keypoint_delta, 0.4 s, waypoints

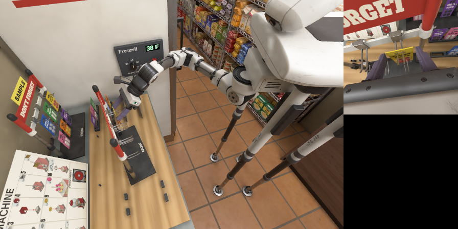R -250 541 452, -67 65 -35, -47 0 88, 66. Base. Camera 1683, -1 78 63, 100 1 0

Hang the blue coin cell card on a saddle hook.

R524499532496500506502499499 B500500500
